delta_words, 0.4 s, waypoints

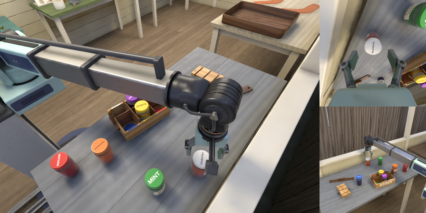R 105 483 226, 0 100 0, -99 0 15, 78. Base. Camera 621, -4 76 65, 100 6 0

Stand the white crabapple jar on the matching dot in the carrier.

R left 2 down 46 away 1 tipaway 0 B500500500
